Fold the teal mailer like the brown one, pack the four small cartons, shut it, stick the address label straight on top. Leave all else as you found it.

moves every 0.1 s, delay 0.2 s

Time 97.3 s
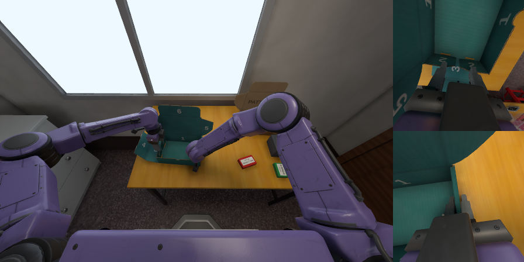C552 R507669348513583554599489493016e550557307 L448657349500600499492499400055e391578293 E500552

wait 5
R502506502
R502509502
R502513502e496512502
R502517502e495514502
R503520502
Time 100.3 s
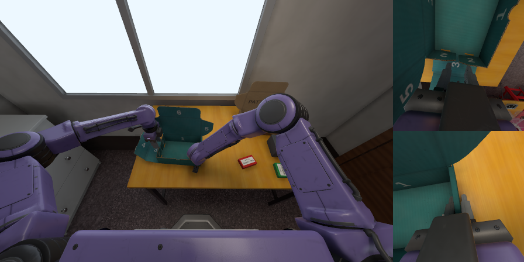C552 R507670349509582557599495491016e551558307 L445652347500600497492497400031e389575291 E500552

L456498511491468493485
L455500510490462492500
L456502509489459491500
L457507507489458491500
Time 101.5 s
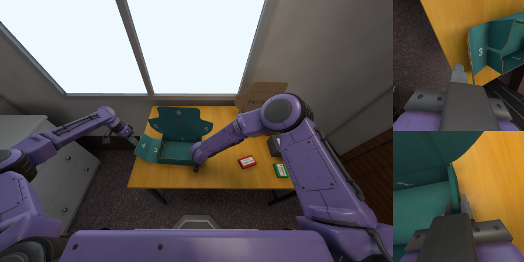C552 R506671348505584554600500492014e554559308 L415663352538592489583461461000e380581281 E500552

L506508500
hold
hold
hold
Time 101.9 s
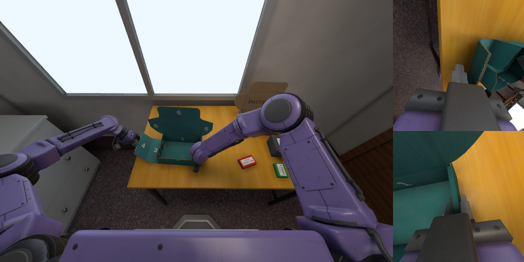C552 R506671348505584554600500492014e554559308 L420669351547588496588453492000e380584280 E500552

hold
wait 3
L505495500499500493500
L510490499499499486524
L515488498498499481500
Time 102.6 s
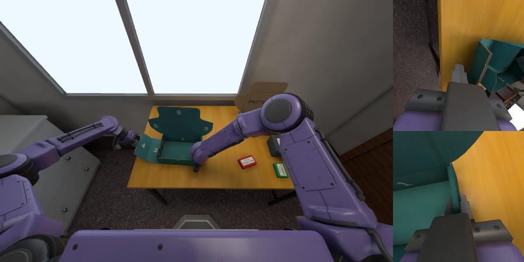C552 R506671348505584554600500492014e554558308 L420669351547588496588453493000e380584280 E500552

L518489499498500479540
L524493499498500481532
L532497499499500484516
L540496498499500490500
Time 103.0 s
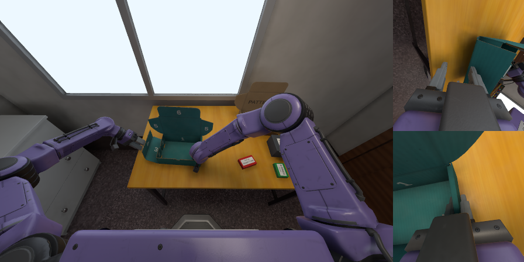C552 R506671348505584554600500492014e554559308 L425665350565576495576435494056e379586279 E500552

L545493498499500496500
L546490498500500506500e501492504
L543490498500501516493
L540493498501501526500
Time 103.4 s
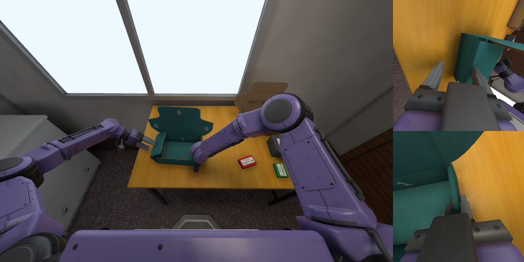C552 R506671349505584554600500492014e554559308 L438662350574567495567426495070e380587280 E500552

L535498498503500533488
L528504499507499533500
L516510500512499531500e514476517
L506513502517498526500
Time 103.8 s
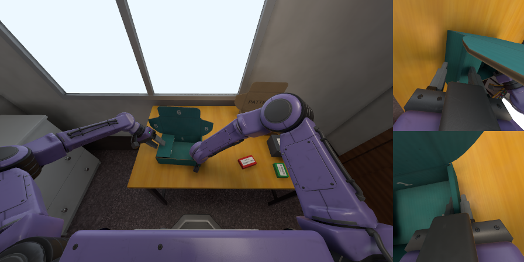C552 R506671348505584554600500492014e554559308 L449659349556583495583444494051e382580284 E500552

L500515504520498521497
L497514506523497516500
L496515507523497512492e500498500
L496514508523497510500e497505498
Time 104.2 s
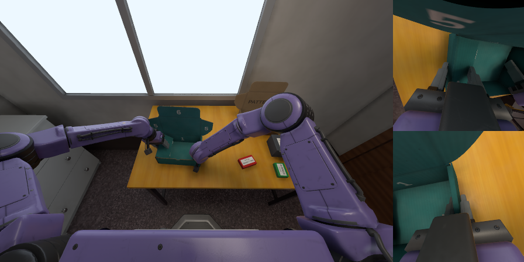C552 R506671348504584554600500492014e554558308 L453662348523596515597478489048e386572288 E500552

R500506502 L496513509522497508490
L495511509521496508500
L495510509518496508489
L493506508513497509500
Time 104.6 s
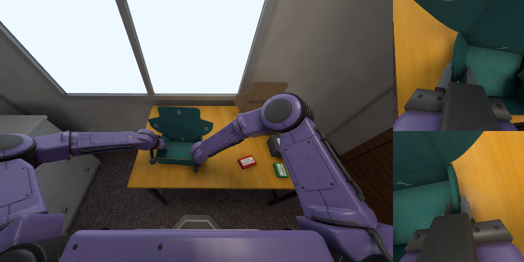C552 R506671348505584554600500492014e554558308 L451666350512592538599492489031e386573288 E500552

L492506507507498510490
L491506506503499512490
L493506505502499512491
L495506505501499510500
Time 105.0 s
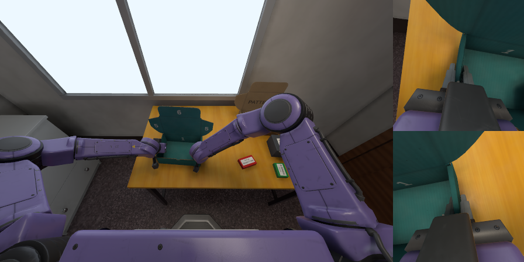C552 R506671349505584554600500492014e554559308 L449668352501584554600504492017e386576289 E500552

L496507505
L497510505
L497513505
L497517505500499504504
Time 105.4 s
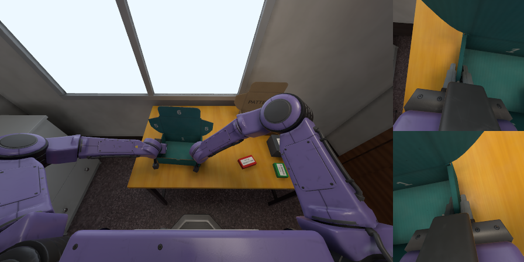C552 R506671349505584554600500492014e554559308 L448668352496584555599511492016e388576291 E500552

L497521504500499504500
L497522504
L497522503
L497520504502500504500
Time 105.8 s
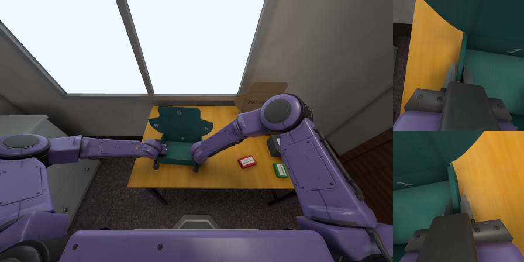C552 R506671349505584554600500492014e554559309 L448670353496583556599510492017e389577292 E500552

L497519506505500503500
L497517507508500503500
L498516508511501503500
L498514509512501503500
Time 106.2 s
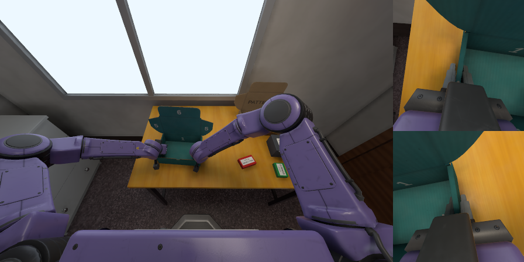C552 R506671349504584554600500492014e554559309 L448671354496583556599510492017e389578292 E500552

L498513509513501503500
L498513508511501503500
hold
hold
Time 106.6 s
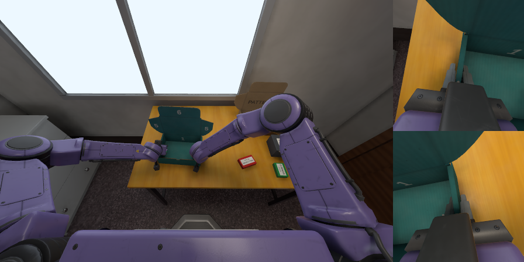C552 R506671349505584554600500492014e554559309 L448670354497579562599510492017e389579292 E500552

hold
R500503502501500500510 L499512504503500500506
R500501501499500500504 L500510502498500496500
R501497499490500501500e510493499 L501508500494500493500
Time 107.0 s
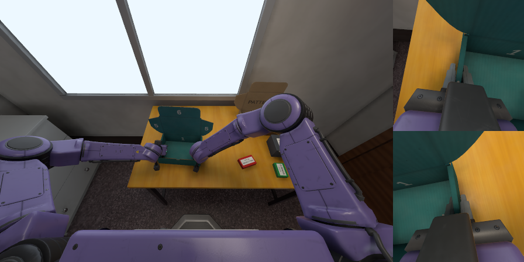C552 R506671349505584554600500492018e554559309 L448670354497578562599510492017e388579292 E500552

R500492497481500501500 L502505499492500492500
R499488496474500502500e525496500 L502504500494500494500
R498487494472499503490 L501502501497500496505
R498490495479499503500 L499502501
